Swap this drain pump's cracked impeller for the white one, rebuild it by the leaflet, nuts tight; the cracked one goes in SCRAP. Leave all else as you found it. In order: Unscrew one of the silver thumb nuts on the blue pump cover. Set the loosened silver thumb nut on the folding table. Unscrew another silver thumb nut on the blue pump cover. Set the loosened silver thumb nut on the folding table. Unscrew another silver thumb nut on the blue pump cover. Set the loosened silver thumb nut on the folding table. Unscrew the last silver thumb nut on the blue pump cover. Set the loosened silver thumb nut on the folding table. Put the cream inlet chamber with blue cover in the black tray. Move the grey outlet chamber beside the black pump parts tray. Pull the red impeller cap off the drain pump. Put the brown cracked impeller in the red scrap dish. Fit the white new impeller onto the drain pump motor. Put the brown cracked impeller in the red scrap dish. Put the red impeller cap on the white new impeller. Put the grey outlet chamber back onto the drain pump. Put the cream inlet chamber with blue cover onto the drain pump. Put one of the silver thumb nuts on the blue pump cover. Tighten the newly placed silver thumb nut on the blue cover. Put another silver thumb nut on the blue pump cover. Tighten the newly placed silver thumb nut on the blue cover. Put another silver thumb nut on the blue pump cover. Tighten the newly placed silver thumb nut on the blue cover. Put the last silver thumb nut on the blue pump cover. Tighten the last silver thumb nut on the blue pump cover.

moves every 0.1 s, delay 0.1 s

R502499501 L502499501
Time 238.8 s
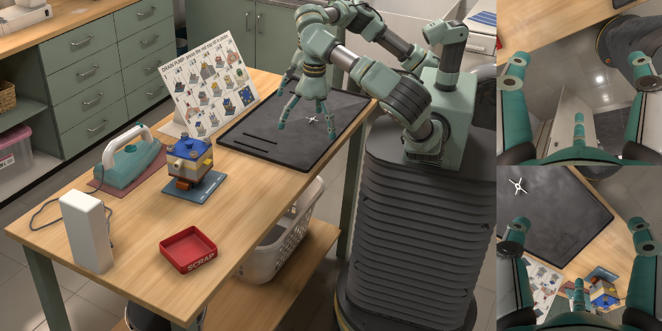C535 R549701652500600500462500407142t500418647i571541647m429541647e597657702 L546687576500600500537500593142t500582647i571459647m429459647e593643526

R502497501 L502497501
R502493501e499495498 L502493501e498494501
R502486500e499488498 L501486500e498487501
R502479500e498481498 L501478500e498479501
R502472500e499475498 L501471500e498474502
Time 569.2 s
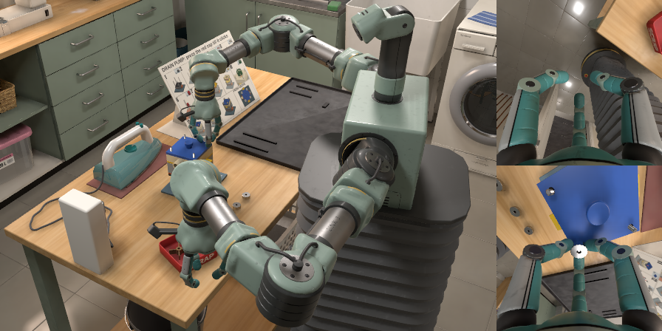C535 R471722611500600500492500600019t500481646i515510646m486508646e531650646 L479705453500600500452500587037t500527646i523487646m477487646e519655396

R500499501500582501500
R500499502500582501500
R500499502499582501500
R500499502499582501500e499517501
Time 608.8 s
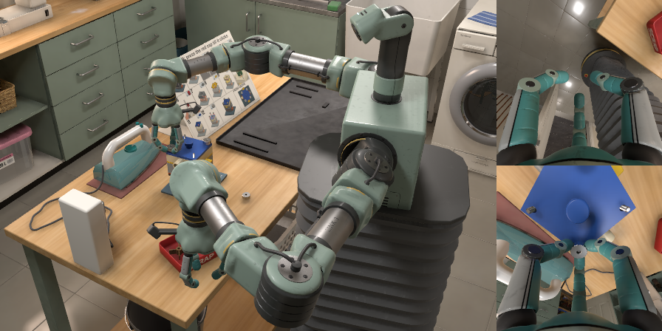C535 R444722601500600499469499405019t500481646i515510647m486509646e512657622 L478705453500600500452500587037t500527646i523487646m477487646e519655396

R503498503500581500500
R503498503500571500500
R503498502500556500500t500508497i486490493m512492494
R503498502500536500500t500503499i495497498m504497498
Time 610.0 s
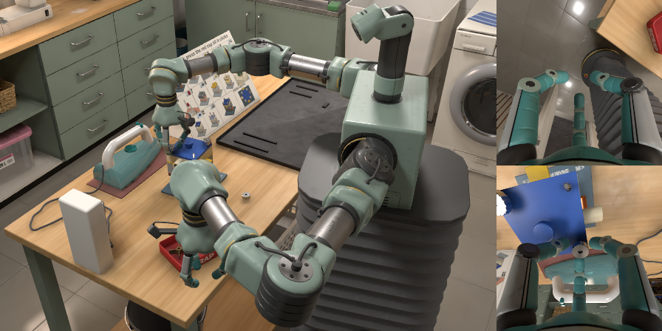C535 R444722602500600499412499453033t500476646i522513647m479512647e513659623 L479705453500600500452500587037t500527646i523487646m477487646e519655396

R502498501500421500500
R502498501500419500500
R502499501500418500500
R501499501500418501500
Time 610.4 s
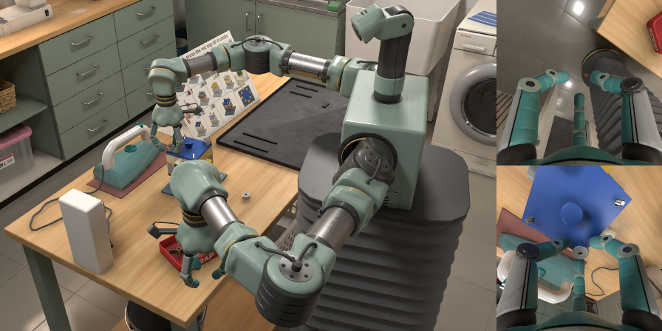C535 R444722602500600499474500403035t500475646i523513647m478513647e512657622 L479705453500600500452500587037t500527646i523487646m477487646e519655396

R501498501500419501500
R502498500500419501500
R502498500500418501500
R503499500500418500500
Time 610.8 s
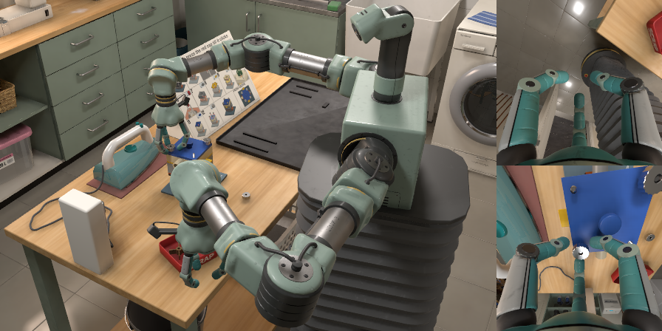C535 R444722602500600500557500418035t500475646i522514647m478513647e512655621 L479705453500600500452500587037t500527646i523487646m477487646e519655396

R502500502501418500500i501498500
R502501502500418500500i503498500
R502499501500418501500i501499500
R502498500500418501500
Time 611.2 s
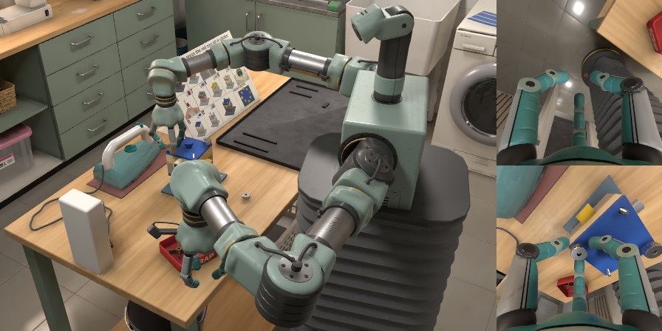C535 R444722602500600500599500490034t500475646i522512646m478513647e512653621 L479705453500600500452500587037t500527646i523487646m477487646e519655396

R502498500500418501500i500501500
R502498500500418500500
R502499500500418500500
R502499501500418500500
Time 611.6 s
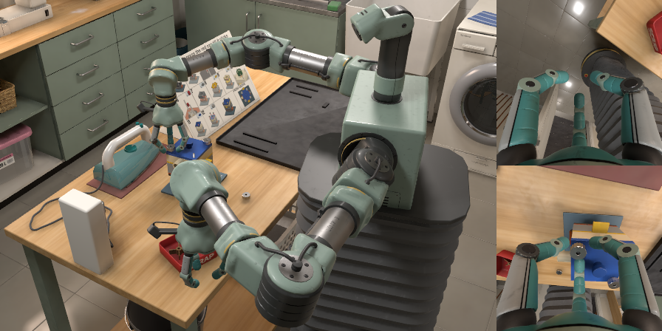C535 R444722602500600500572500569034t500475646i522513646m478513647e512652621 L479705453500600500452500587037t500527646i523487646m477487646e519655396

R502499501500418500500
R502499501500419500500
R502500502500419500500
R502500502500418500500
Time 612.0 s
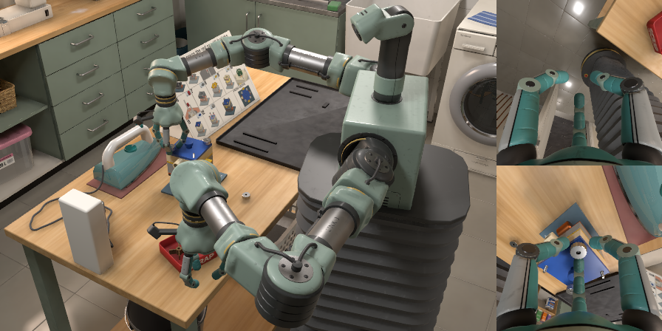C535 R444722602500600500494500600034t500475646i522513646m479512646e512651620 L479705453500600500452500587037t500527646i523487646m477487646e519655396

R502498501500420500500t500503500i497498500m503498500
R502498501500429501500t500504500i496498500m504498500
R502498500500443500500i496498500m504497500
R502499500500463500500t500504500i496498500m504497500
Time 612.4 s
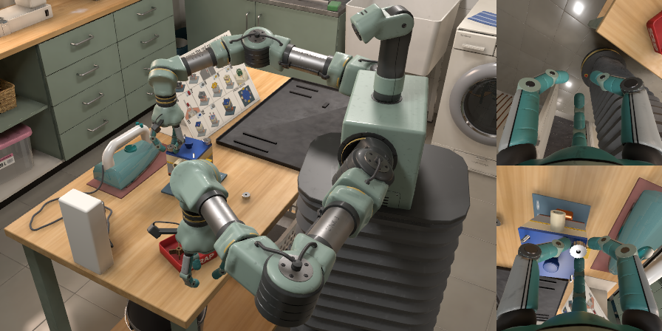C535 R444722602500600500424500564028t500478646i520511647m481511647e512650620 L479705453500600500452500588037t500527646i523487646m477487646e519655396

Rt500499500i496497500m504497500
R502499501i496497500m504498500
Ri500499500m505498500
Rt500502500i497498499m503499499
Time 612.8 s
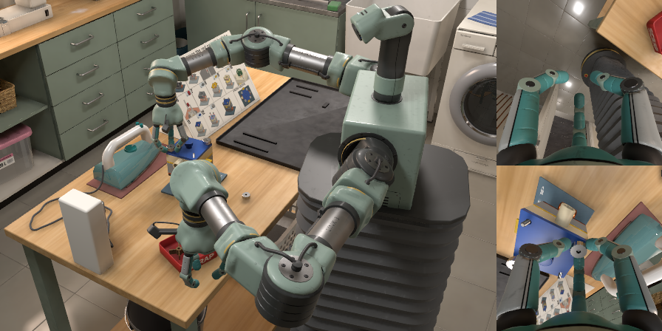C535 R444722602500600500410500544023t500477646i517510647m485508647e512650620 L479705453500600500452500587037t500527646i523487646m477487646e519655396

Rt500507498i491495496m508496496
Rt500512496i485492492m513493492
Rt500512494i483490490m516491490
hold
Rt500511495m515492491
R503498500
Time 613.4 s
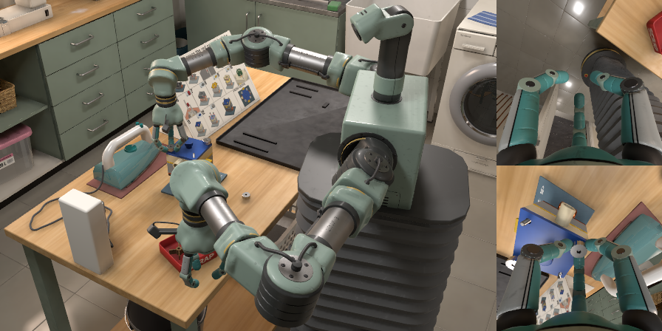C535 R444722602500600500410500544019t500480645i516509646m487507646e512650620 L479705453500600500452500587037t500527646i523487646m477487646e519655396

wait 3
R503498500499512500500
R503498500499526500500
R503498500500547500500
R503498500500563500500
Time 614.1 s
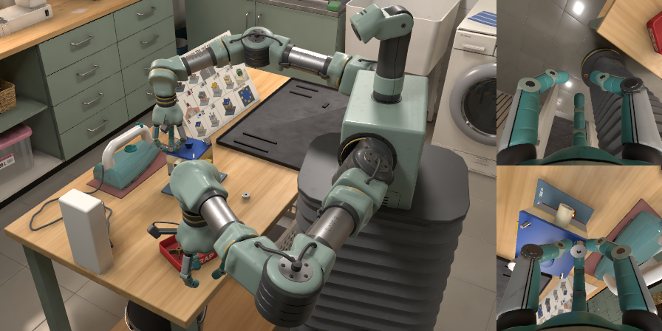C535 R444722602500600500415500552019t500480646i516509646m487508646e512650620 L479705453500600500452500587037t500527646i523487646m477487646e519655396

R502498500500574500500
R502498500500579500500
R502498500500581500500
R501498500500581500500
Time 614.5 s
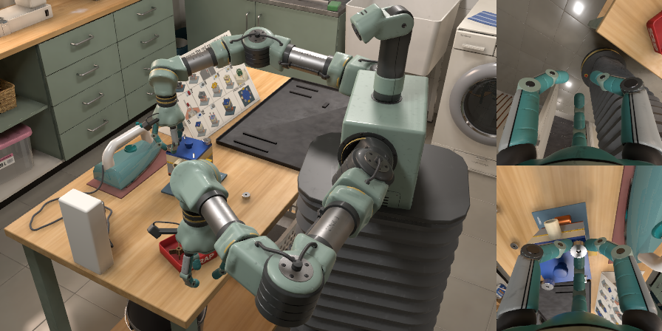C535 R445722602500600500469500595019t500480646i516509646m487507646e512650620 L479705453500600500452500587037t500527646i523487646m477487646e520655396

R501498500500582501500
R500498501500582501500
R500498501500582501500
R500498502500582500500
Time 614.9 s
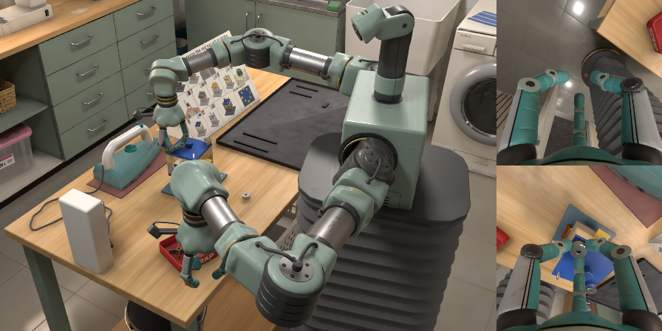C535 R445722601500600500551500586019t500480646i515509646m487507646e512651621 L479705453500600500452500587037t500527646i523487646m477487646e519655396

R500498502500582500500e498508498
R500498502500582500500
R500498503501582500500
R500498503501582500500
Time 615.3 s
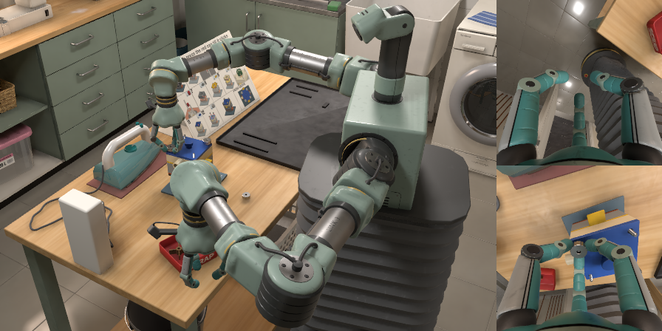C535 R445722601500600499599500517019t500481646i515510646m486508646e512653621 L479705453500600500451500587037t500527646i523487646m477487646e519655396

R501498504501582500500
R501498504500582500500
R501498504500582501500
R502498504500582500500
